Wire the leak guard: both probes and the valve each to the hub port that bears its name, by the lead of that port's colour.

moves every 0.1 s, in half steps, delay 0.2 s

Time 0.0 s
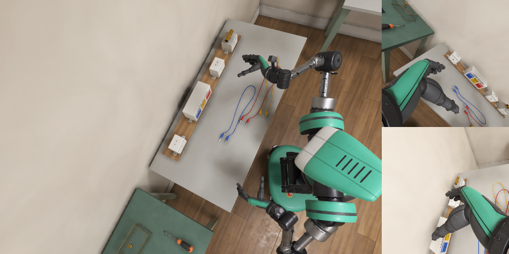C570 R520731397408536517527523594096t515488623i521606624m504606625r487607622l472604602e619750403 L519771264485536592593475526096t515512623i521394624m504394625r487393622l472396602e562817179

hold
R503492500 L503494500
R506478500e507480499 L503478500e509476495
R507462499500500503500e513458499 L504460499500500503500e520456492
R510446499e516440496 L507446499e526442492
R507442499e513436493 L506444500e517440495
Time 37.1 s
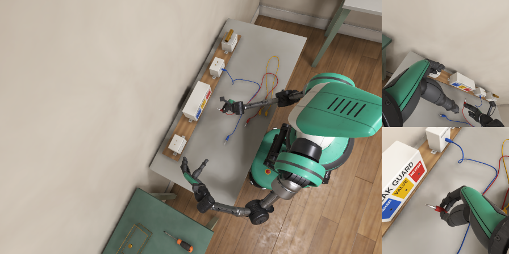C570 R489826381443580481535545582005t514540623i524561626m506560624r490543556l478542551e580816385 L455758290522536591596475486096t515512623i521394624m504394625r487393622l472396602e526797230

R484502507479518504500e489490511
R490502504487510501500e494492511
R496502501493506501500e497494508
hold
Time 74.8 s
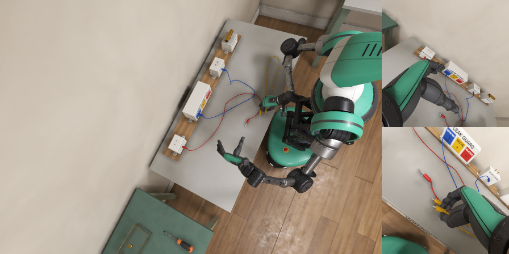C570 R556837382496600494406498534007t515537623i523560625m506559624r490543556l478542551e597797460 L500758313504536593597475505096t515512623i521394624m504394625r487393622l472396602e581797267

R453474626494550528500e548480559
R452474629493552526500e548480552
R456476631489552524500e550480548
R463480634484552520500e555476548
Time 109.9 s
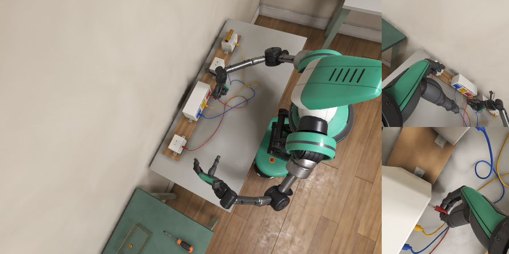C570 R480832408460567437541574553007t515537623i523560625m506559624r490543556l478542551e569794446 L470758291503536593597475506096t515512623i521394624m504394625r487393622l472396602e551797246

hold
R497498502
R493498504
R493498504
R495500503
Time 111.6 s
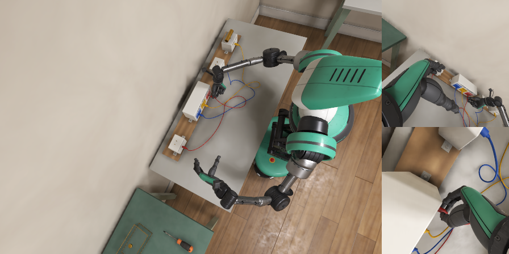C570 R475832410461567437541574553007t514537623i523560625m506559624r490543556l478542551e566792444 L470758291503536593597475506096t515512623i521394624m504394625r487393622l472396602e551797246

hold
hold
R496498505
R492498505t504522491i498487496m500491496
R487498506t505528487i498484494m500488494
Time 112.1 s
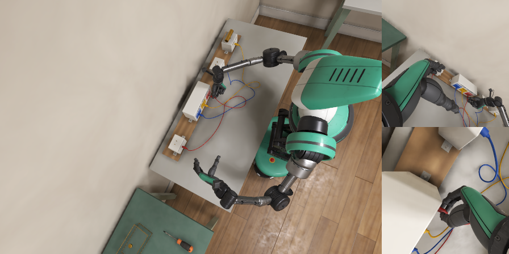C570 R475832410461567437541574553007t514537623i523560625m506559624r490543556l478542551e566792444 L470758291503536593597475506096t515512623i521394624m504394625r487393622l472396602e551797246

R485498507m500487494
R484498505t505528486i498483493
R483496506m499487494
R479496509t506528486m499486494
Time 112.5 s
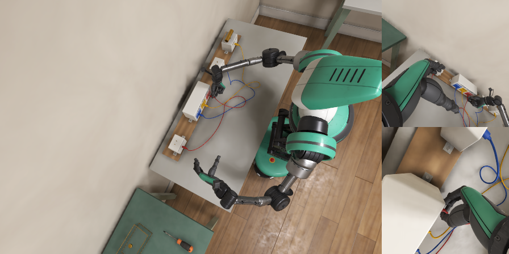C570 R474832410461567437541574553005t513539623i524560625m506559624r490543556l478542551e564791443 L470758291503536593597475506096t515512623i521394624m504394625r487393622l472396602e551797246

R479498509
R478498510
R474498512
R478498510
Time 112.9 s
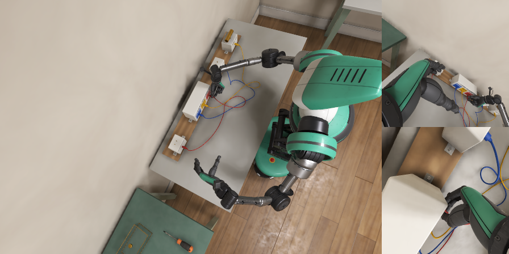C570 R472832411461567437542574553005t513539623i525559625m506558624r490543556l478542551e563790442 L471758291503536593597475506096t515512623i521394624m504394625r487393622l472396602e551797246

R479498509
hold
R483498506500502504500
hold
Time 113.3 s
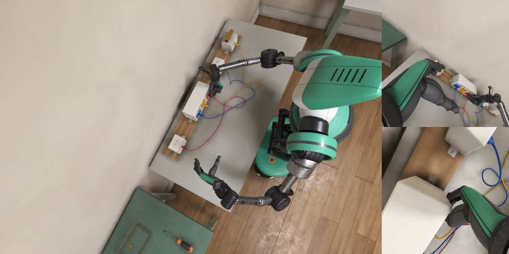C570 R471832412462568437542573553005t512539623i525559625m506559624r490543556l478542551e561789441 L471757291503535593597475506096t515512623i521394624m504394625r487393622l472396602e551797246

hold
Rt506526488i496484494m500487494
R492500503t505522491i497486495m500489495
R502500499t505519493i497487496m500490496
R507500496t504517494i498488496m500491496
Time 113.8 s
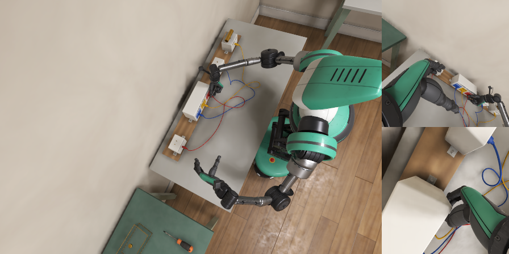C570 R471832412461567437542574553005t512539623i524559625m506559624r490543556l478542551e561789441 L471758291503535593597475506096t515512623i521394624m504394625r487393622l472396602e551797246

R509500492t504516494m500492497
R509498492t503516494i498489496
R509498492t503515495i497490497
R506500494t502514495m499493497
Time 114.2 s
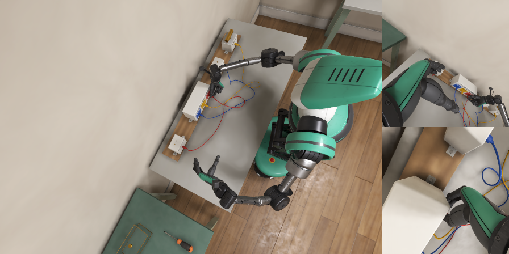C570 R472832412460567438541574553006t515538624i525559626m507558625r490543556l478542551e564791443 L469758291504536593597475506096t515512623i521394624m504394625r487393622l472396602e551797246

hold
R501500494m499494498
Rt501514495
Ri499491497
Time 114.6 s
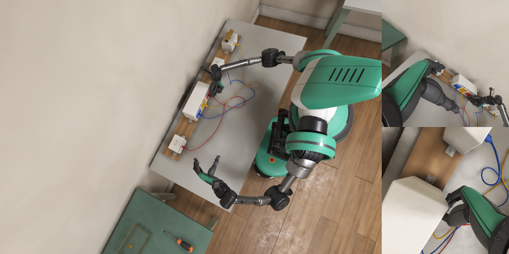C570 R472832412460567438541574553006t516537624i524559626m506557624r490543556l478542551e564791443 L470758291503536593597475506096t515512623i521394624m504394625r487393622l472396602e551797246

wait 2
Rt500509497i499494498m500497499r500499502l500499501
R501500494t500502499i499498499m500501500r500499504l501499503
R502498496t499492500i500506499m500508500r500496507l501498507
R505498497t499490500i500507499m500509500r500498508l500498504
Rt499490500i499507499r500499505l500499502
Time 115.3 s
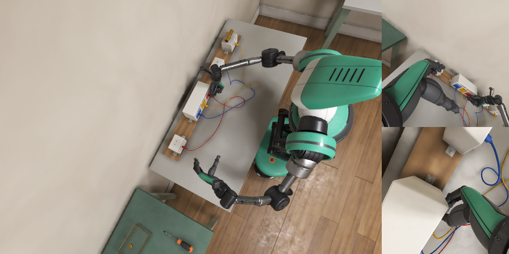C570 R472832412460567438541574553008t516536624i524560626m506558625r490542559l478541553e564791443 L470758291503536593597475506096t515512623i521394624m504394625r487393622l472396602e551797246

Rt500496500i499503500r500501503l500500502
Rm500500501
Ri500499501r500500501
R500498500t500502500i500501500m500499500l501499502
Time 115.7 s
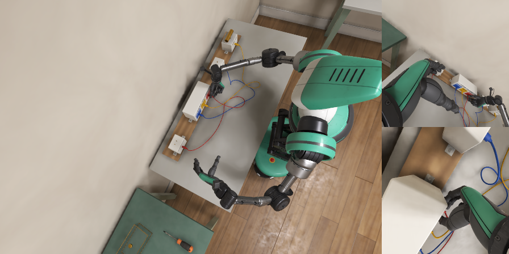C570 R473831411460567437541574553025t515527624i524567625m506566625r490540565l478539557e564791443 L470758291503536593597475506096t515512623i521394624m504394625r487393622l472396602e551797246

R505492504t500500501i500499500l501500501
R514484510t500499501i500501500m500501500l500500501
R527474520t500498500
R541462526t500497500i500502500m500503500
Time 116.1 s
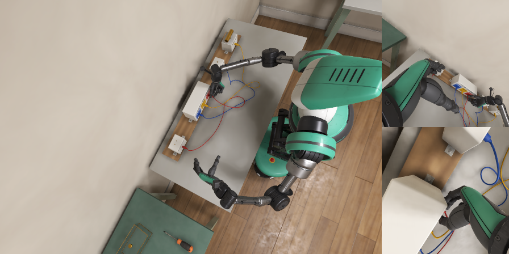C570 R473831412460567437541574553023t515528624i523567625m506566625r490540566l479539559e564791444 L470758291503536593597475506096t515512623i521394624m504394625r487393622l472396602e551797246

R562452529i500503500m500503500
R580444532i500502500
R594436535t500496500i500504500m500504500
R599432536t500498500i500502500m500502500
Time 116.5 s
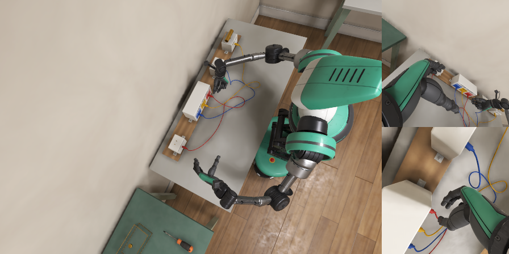C570 R481824417460567438541574553028t515525624i523568625m506568625r490540566l478539560e571791451 L470758291504536593597475506096t515512623i521394624m504394625r487393622l472396602e551797246

R598436534t500495500i500505500m500505500e574472557
R589442531t500498500i500502500m500502500e573454558
R574452526496500498500t501495500i500504500m500505500e562454546
R558462520t501498500i500501500m500501500e550466530
